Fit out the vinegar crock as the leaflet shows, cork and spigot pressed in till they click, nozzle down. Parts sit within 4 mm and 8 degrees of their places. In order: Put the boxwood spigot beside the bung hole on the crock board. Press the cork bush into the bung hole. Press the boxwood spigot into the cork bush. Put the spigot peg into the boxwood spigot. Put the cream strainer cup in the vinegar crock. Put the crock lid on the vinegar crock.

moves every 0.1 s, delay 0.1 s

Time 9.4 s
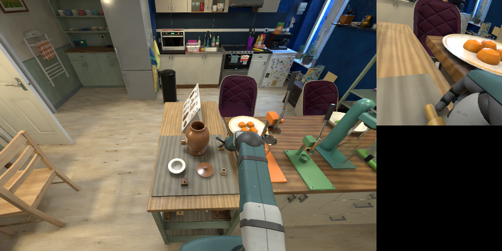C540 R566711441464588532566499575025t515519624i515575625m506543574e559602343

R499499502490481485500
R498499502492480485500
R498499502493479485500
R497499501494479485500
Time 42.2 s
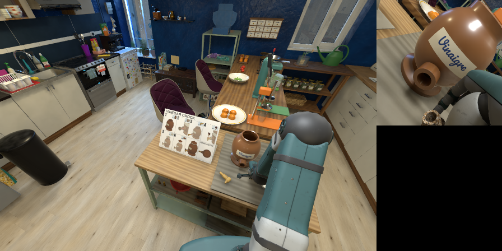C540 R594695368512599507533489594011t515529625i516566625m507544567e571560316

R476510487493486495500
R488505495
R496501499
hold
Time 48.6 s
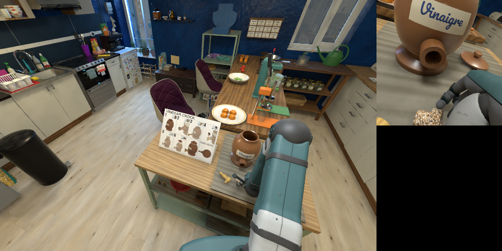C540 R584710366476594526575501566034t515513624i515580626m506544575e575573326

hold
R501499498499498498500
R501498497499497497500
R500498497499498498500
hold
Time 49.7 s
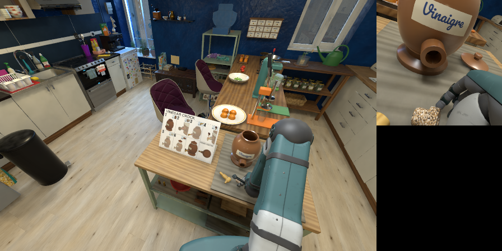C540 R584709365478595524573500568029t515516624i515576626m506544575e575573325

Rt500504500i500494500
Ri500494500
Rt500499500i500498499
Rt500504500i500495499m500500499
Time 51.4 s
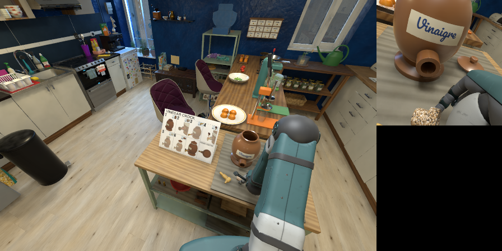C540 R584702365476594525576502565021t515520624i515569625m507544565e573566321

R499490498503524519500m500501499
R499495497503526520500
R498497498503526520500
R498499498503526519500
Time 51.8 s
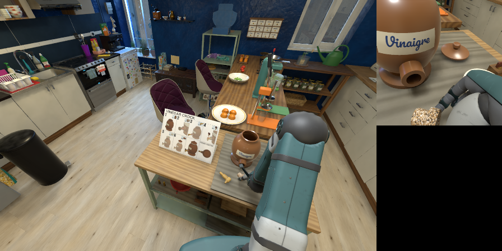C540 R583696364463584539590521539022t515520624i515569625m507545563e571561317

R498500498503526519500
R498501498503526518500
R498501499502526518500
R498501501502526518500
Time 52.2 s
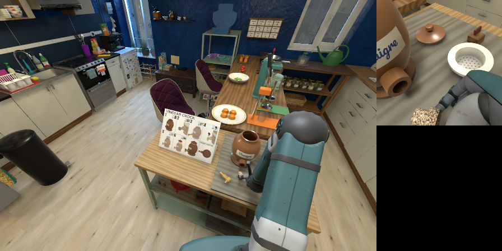C540 R582696364460571557589545507022t515520624i515569625m507545563e571560316

R499501505501526517500
R501501510501525516500
R505500517501520513500
R508500522500512507500
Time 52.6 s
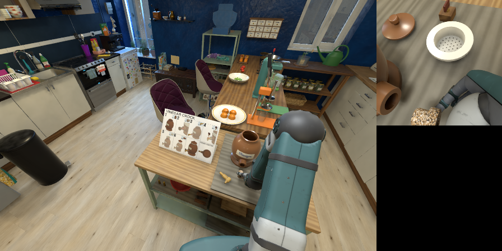C540 R581696366466562571575563481022t515520624i515569625m507545563e569560317

R507500520
R504500511
R501500503500500500500
hold
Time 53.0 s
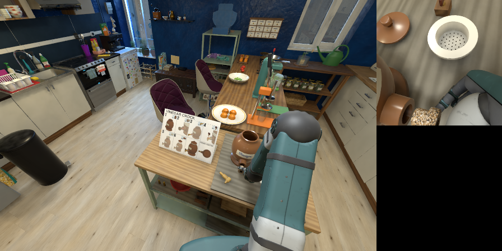C540 R584696374471559576566570471022t515520624i515569625m507545563e569562318

hold
hold
R501499500
R501499501501501500500
R501500503
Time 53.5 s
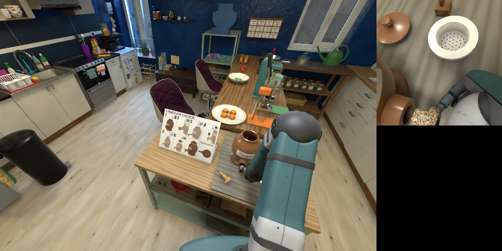C540 R584696374471559576566570471022t515520624i515569625m507545563e569562318

R502500504
R502500505
R502500505
R502500505
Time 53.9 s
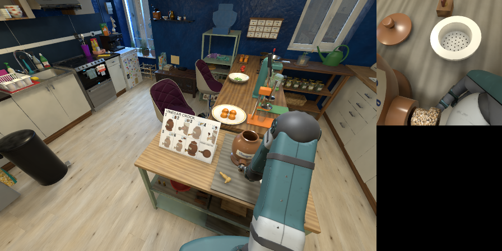C540 R585696376472558576565570471022t515520624i515569625m507545563e569562319

R502500505
R502500505
R502500505
R502500505
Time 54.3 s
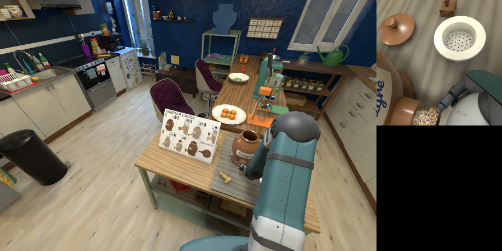C540 R586696378472558576565570471022t515520624i515569625m507545563e569563319

R502500505
R502500505
R502500506
R502500505
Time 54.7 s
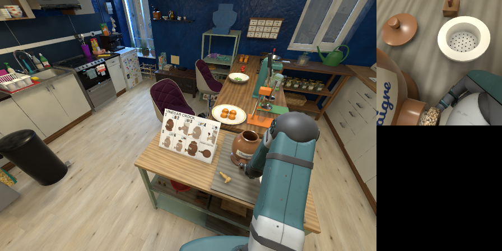C540 R587696380472558576565570471022t515520624i515569625m507545563e569563320

R502500504
hold
hold
Rt500511498
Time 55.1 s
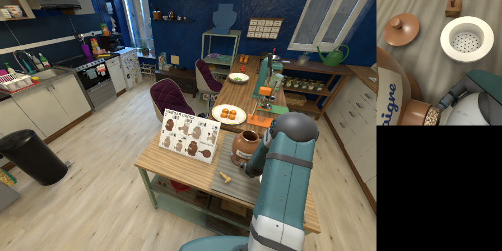C540 R587696382472558576565570471022t515520624i515569625m507545563e570564320

hold
Rt500506499i501495499
Rt501500500i500499500
Rt500498500i500502500
Rt500496500i500504500
Rt500494500i500509500m500499503
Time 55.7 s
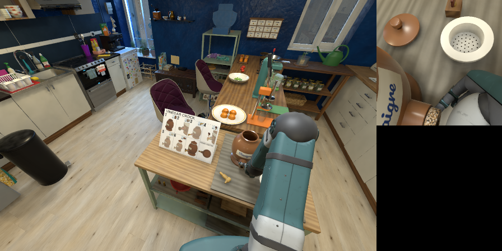C540 R587696382472558576565570471023t515519624i515570626m507545563e570564320

Rm500499506
Rt500499500i500505500
Ri500501500m500500506
Rm500500506
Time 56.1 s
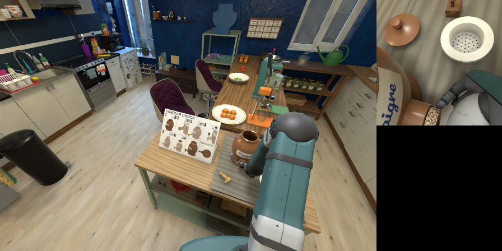C540 R587696382472558576565570471033t515514624i515579626m507544568e569564320

hold
hold
R503492491500501500500t500512500i500488500
R507485482500501499500
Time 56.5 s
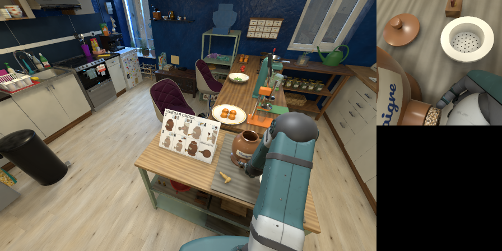C540 R587696382472558576565570471031t515515624i515579626m507544574e569564320

R507481479501493493500t500511500i500492500
R505482482502484487500t501504499i501495499
R502485489502477482500t500503500i500497500
R500489495501475480500t500501499i500495499
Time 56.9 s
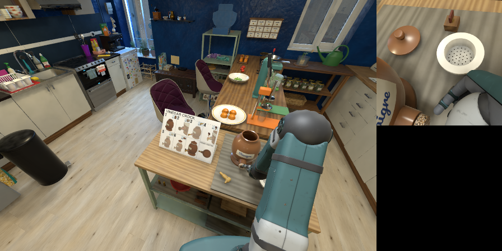C540 R589690375471559575571566476015t515526625i515568626m507544574e570558314

R498492499501474479500t500505499i501493499m500500498
R497493501501474478500t500501500i500498500m499500501
R496493502501474477500i500502501
R495494503500474476500
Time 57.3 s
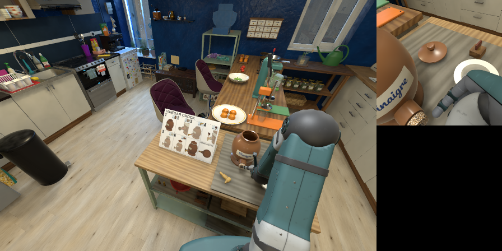C540 R589685373464569563592539510007t516530623i516561625m507544573e570556311

R494494503500475475500
R494495503500476475500
R494495504500476474500t500499500
R493496504499476473500
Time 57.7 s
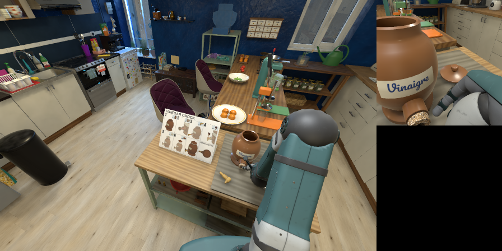C540 R587683373470581551590506543010t515529624i516565626m506544575e569556312

R493497504499477472500
R493498505499478472500
R493500506499479471500
R494502508499480471500
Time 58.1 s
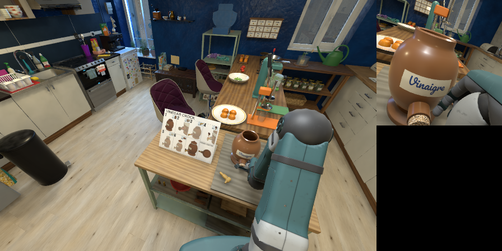C540 R586682375489590542567475570011t515528624i516565626m506544575e568557314

R496508512500483474500
R499512515500487479500
R502515515500493488500
R503514513
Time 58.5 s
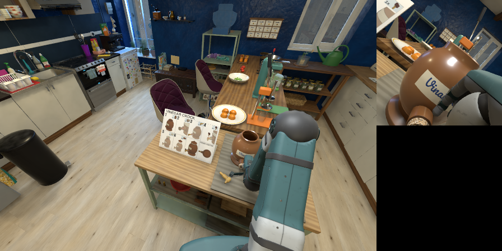C540 R585685379512590542535457583011t515528624i516565626m506544575e568563320

R502511509
R501509506500500500500
R502506506
R503507508
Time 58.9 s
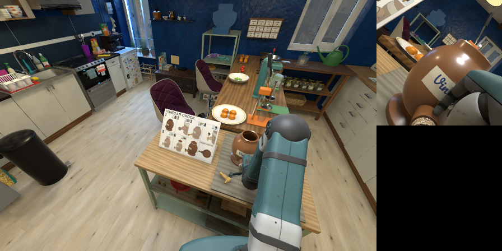C540 R586689383514589542532455584012t515528624i516565626m506544575e569568324

R504507511t500501500
R504507512t500503500i499501500
R505507513t500506500
R506507515t501509500
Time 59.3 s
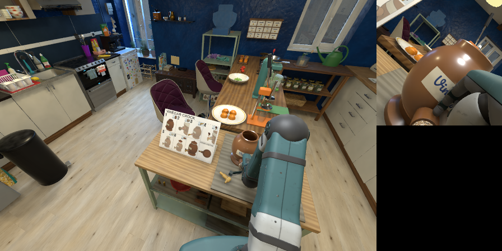C540 R587689386514589543531455584018t514521625i515565625m506544575e570568325

R507507516t501512499
R507508516t501516498i499505500
Rt502520497i499508501
Rt502522496i499509501
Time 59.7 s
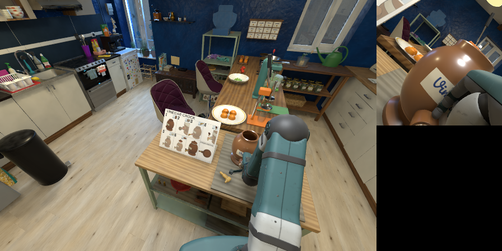C540 R588689388515589543531455584020t514516626i516559624m506543574e570568326

Rt502525496i498511502m501501500
Rt502526495i498513502
Rt502528494i498514502
R506508516t502530493i498515502
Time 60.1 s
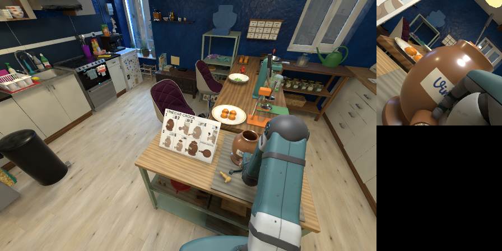C540 R589689388515589543531455583019t515517626i516559624m507544574e570569327

R507508518t503532492i498516502
Rt503533491i498517502
Rt503535491i498518503
Rt504536490i498518503
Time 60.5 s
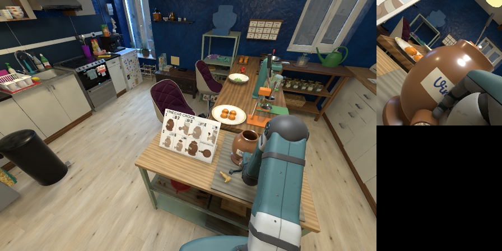C540 R589689389515589543531455584019t514519625i516561624m507544574e570569327

Rt504536489i498518503
R506508515t504537488i498519502
R503508506t504538487i498519502
R499507496t505538487i498519502
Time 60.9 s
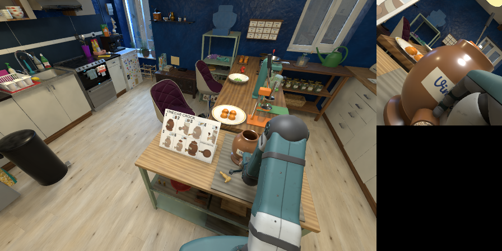C540 R588689388515589542531455584017t514522625i515564625m507544574e570569327

R498503493t505535487i498515502
R498498493i498507501
R498491493t503522490i499499500m499500500
R498487494t502516493i500492500
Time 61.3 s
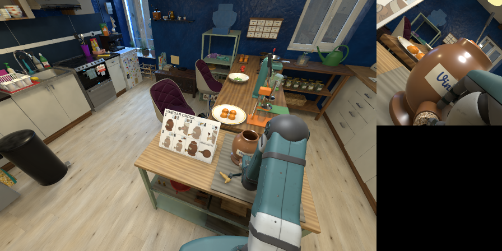C540 R586690382514590542531456584006t516541621i513582627m507544574e569568324

R499491497t502509495i502487499
Rt499483508i502487499
R500500499t498478509
Rt497477508
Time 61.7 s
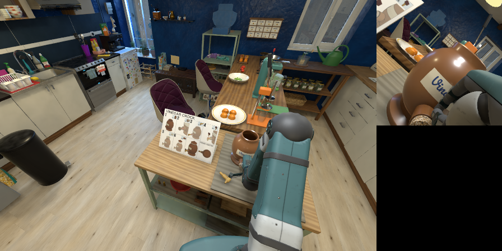C540 R586687381514590542532456584000t518549618i515568626m506544574e568565322

R499499498t498480504i500502499
R496491492500501501500t499482502i500508499
R492484486500502504500
R486491483500506514500
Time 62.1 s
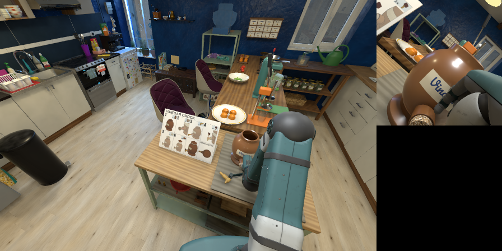C540 R584685378513590542533456584018t515524624i515571625m506544574e568564320

R481505482499511524500
R480518485498514529500
R481523488498515529500
R481526489497516528500
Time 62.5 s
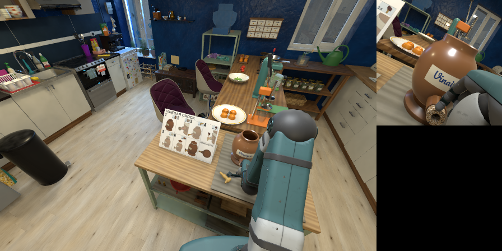C540 R577686372493591540554469579025t515520624i515574625m506544574e566560318

R482526490497516527500
R485522493497514521500
R489516495498510515500
R494509497499506508500
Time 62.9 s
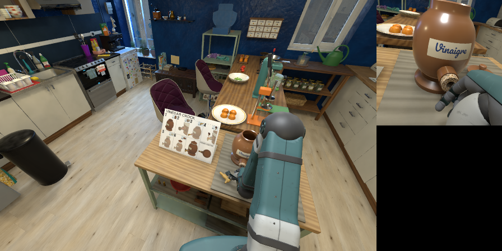C540 R569697368468585542577498564025t515519624i515574625m506544574e565566324

hold
hold
hold
R496509504500498500500
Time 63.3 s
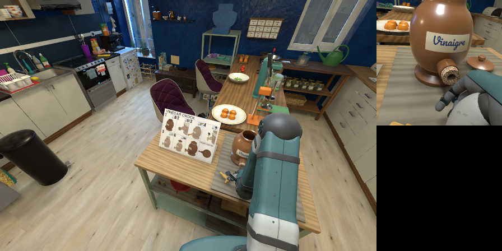C540 R568698368465584542579502561025t515519624i515574625m506544574e565568325

R492518509500497500500
R490524512499496500500
R490524513500496500500
R491520510500497500500
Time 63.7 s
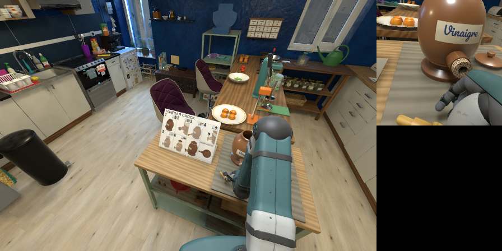C540 R565705370464584541577502563025t515519624i515574625m506544574e564573329

R494515507500498500500
R497508504
hold
hold
